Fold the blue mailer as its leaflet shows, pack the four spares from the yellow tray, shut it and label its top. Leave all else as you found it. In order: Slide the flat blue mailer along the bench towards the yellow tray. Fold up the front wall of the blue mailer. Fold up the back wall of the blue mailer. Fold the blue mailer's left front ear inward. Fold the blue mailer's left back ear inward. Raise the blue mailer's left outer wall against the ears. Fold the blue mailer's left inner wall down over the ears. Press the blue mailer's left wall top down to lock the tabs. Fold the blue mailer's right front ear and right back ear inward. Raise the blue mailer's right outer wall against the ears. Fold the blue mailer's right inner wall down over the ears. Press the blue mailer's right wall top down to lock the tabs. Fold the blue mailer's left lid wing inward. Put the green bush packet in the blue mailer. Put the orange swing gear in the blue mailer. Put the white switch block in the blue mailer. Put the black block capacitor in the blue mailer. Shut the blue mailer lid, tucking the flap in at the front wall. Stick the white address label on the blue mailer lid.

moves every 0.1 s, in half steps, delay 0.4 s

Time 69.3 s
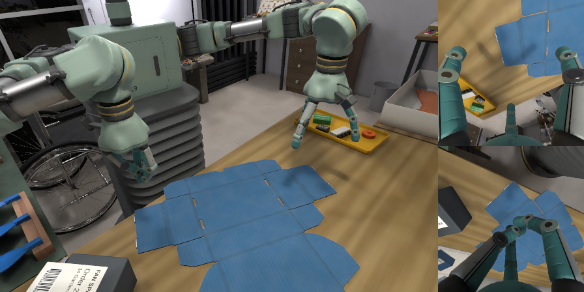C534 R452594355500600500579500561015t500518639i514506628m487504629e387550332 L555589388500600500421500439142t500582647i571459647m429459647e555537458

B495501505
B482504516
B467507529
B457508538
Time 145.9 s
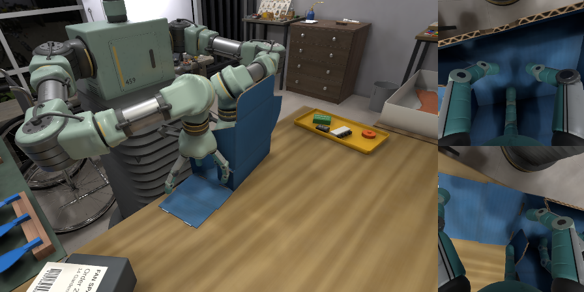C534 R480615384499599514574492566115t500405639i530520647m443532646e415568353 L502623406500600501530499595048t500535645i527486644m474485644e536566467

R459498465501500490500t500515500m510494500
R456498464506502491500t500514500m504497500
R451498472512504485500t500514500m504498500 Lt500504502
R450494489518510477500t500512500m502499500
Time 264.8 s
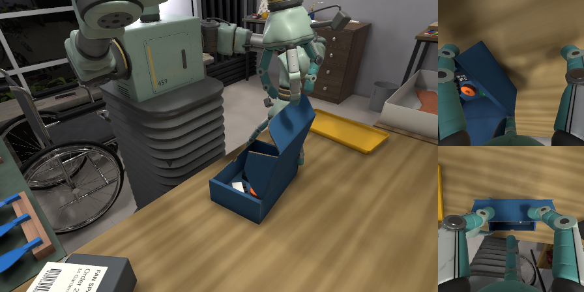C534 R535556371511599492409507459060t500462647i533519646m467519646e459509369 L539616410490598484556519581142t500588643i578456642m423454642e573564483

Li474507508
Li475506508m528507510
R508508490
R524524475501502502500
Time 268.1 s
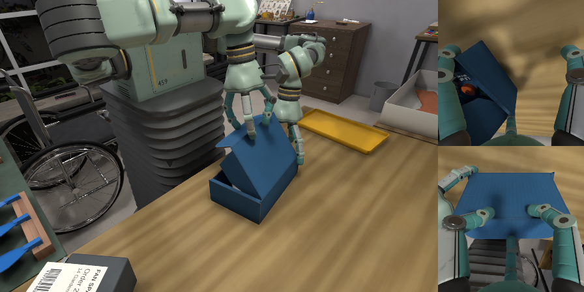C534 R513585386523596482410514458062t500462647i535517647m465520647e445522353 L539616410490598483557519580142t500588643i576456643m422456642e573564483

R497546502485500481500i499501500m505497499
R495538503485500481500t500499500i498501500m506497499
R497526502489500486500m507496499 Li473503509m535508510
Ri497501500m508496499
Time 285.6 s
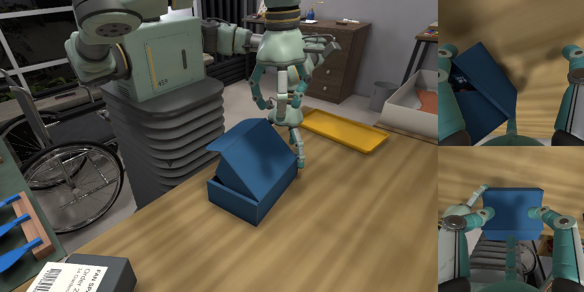C534 R528564373505600497408503461060t500462647i533519647m467519647e455512364 L538617408490598485559518579142t500589642i579455641m420456640e572564480

hold
hold
hold
hold
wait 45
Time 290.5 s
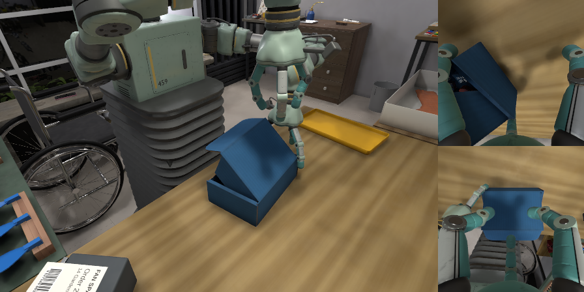C534 R528564373505600497408503461060t500462647i533519647m467519647e455512364 L538617408490598486559518578142t500589642i579455641m420456640e572564480

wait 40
R470506519498500497500
R440514540494500494500
R407522563491500489500
R387526579490500488500
R376528588489500486500
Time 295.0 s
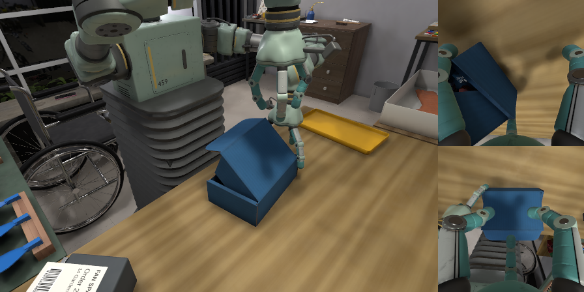C534 R527564373505600497408503461060t500462647i533519647m467519647e455512363 L538617408490598486559518578142t500589642i579456640m420456640e572564480

R372532590489500486500
R379548586488500484500
R389570579485500481500
R410598564483500477500
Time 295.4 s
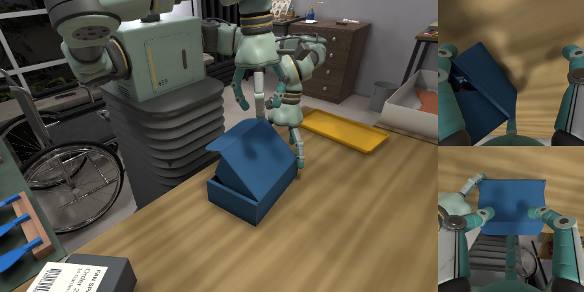C534 R514568383511599492408507461060t500462647i533519647m467519647e443512357 L538617408490598485559518578142t500589642i579456640m420456640e572564480

R433614547482500476500
R462610526488500481500
R489592509
R515560490
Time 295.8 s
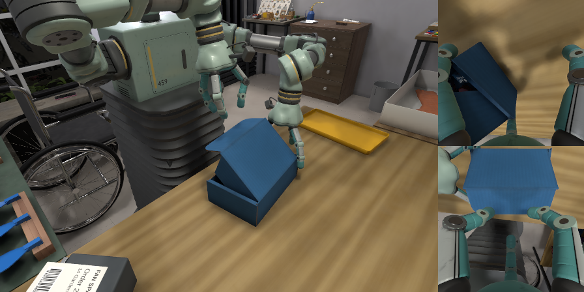C534 R494579398522596482409514460060t500462647i533519647m467519647e438514354 L538617408490598486559518579142t500589642i579456640m420456640e572564480

R529534479499500498500
R538510471
R540492470
R538468471
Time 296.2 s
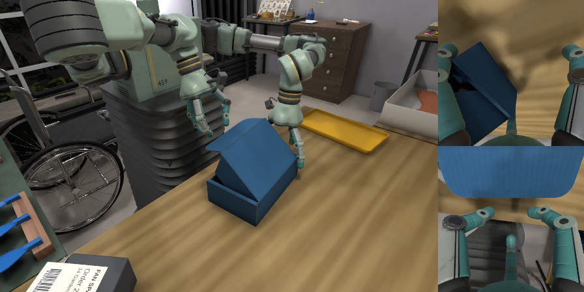C534 R491595400530593477411519459060t500462647i533519647m467519647e445522352 L538617408490598486559518578142t500589642i579456640m420456640e572564480

R533446474
R535430473
R542422469
R551420461
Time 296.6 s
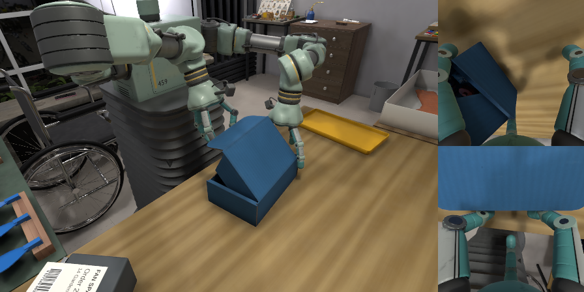C534 R497595395530593477411519459060t500462647i533519647m467519647e444523352 L538617408490598486559518578142t500589642i579456640m420456640e572564480

R559422455
R568430450498498497500
R575440446496498493500
R580452443492500491500
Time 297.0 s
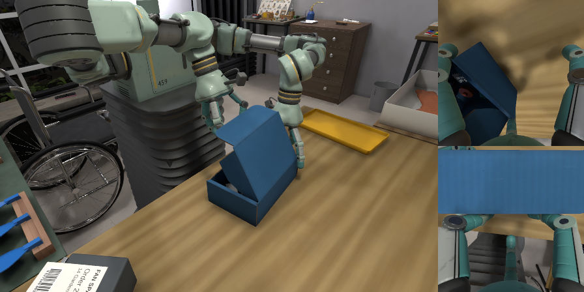C534 R504584390530593477411519459060t500462647i533519647m467519647e440518352 L538617408490598486559518579142t500589642i579456640m420456640e572564480

R582464439491500489500i501499500
R585478437490500488500
R587490436489500486500
R586504434489500486500
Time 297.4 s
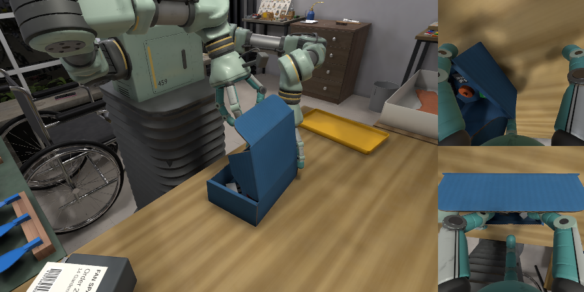C534 R516574381532592476411520458060t500462647i533519647m467519647e440514354 L538617408490598486559518579142t500589642i579456640m420456640e572564480

R584516435489500486500
R582528439490500485500
R579538441490500485500
R572546445491500486500
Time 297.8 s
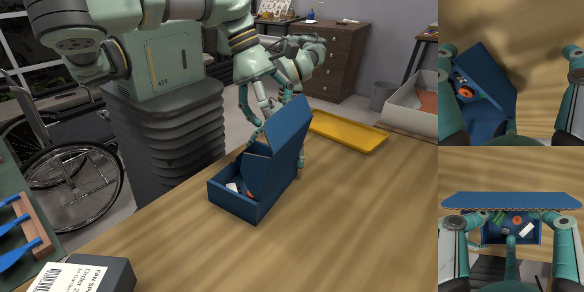C534 R530572371538588471413524458060t500462647i533519647m467519647e445516356 L538617408490598486559518579142t500589642i579456640m420456640e572564480

R561544454491500489500
R527518478497500495500t500499500i500501500 Lm506501503
R488488507501500502500
R453462534507500507500
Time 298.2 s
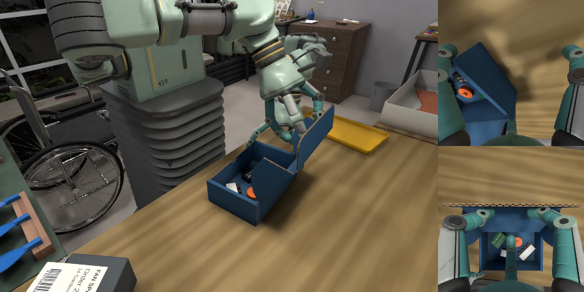C534 R543577361544583466414528456059t500463647i533518647m467519647e451523356 L538617408489598486559518579142t500589642i579455640m420456640e572564480

R432450550510500512500
R422452556511500514500t500499500
R417460560511500517500
R415472563510500515500
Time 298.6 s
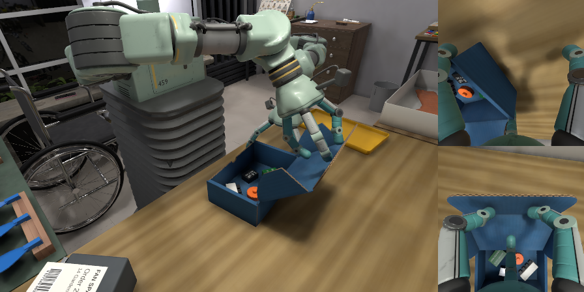C534 R545578359545583466415528456060t500463647i533519647m467519647e452524356 L538617408489598486559518579142t500589642i579455640m420457640e572564480

R411484566510500515500
R411498566511500514500
R413508564512500516500
R419516559511500514500
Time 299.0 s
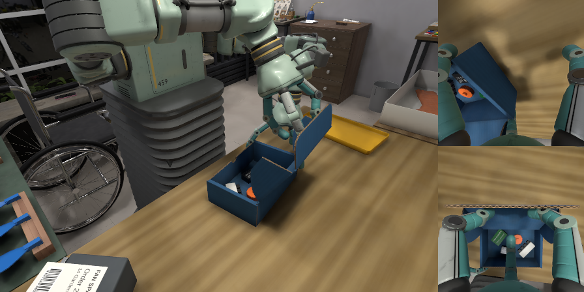C534 R534572368539587470413524457060t500462647i533519647m467519647e446516356 L538617408489598486559518579142t500589642i579455640m420456640e572564480

R429518552510500512500
R451514535
R472508520503500505500
hold
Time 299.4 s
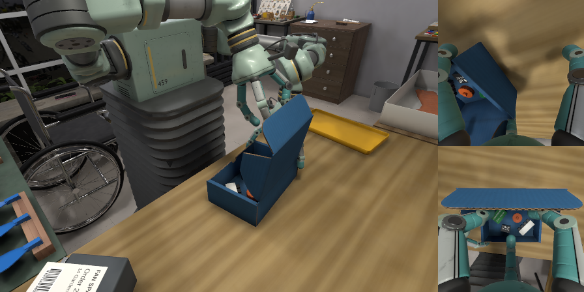C534 R520572378532592476411520459060t500462647i533519647m467519647e441514355 L538617408490598486559518579142t500589642i579455640m420456640e572564480

hold
hold
hold
hold
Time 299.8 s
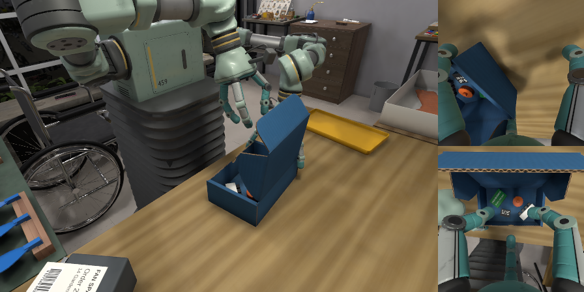C534 R512575384528594479410518459060t500462647i533519647m467519647e440514354 L538617408490598486559518578142t500589642i579455640m420456640e572564480

hold
hold
hold
hold
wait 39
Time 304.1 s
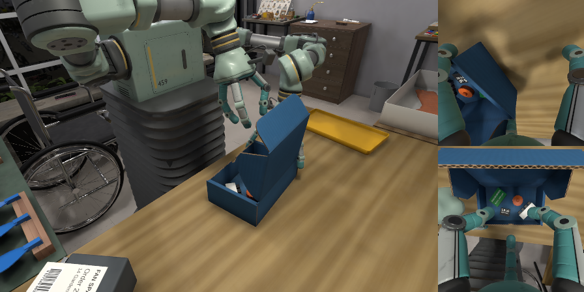C534 R512575384528594479410517459060t500462647i533519647m467519647e440514354 L538617408490598486559518578142t500589642i579455640m420456640e572564480

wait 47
R475516490507512507500
R447534477515526512500
R419558461524542520500
R399570453529550524500
R390580449532554527500
R390582449532554527500
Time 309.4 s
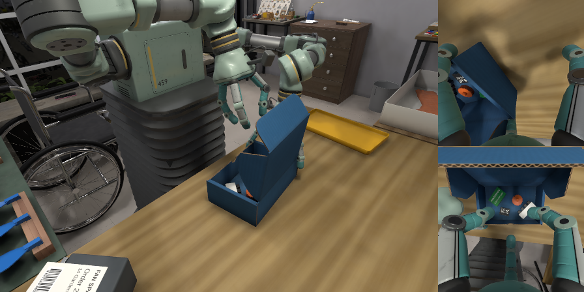C534 R508578382522596481407515467060t500462647i533519647m467519647e439515353 L538617408489598486559518578142t500589642i579455640m420456640e572564480

R413584460524544520500
R441586474517530515500
R469584489
R486580497
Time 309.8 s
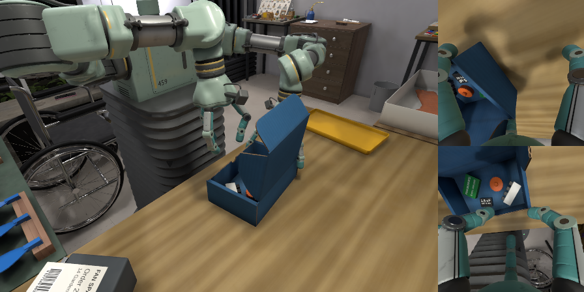C534 R493589375507599492400507494060t500462647i533519647m467519647e428525345 L538617408490598486559518578142t500589642i579456640m420456640e572564480

R496574500
R498570501
R500566500
R500562500
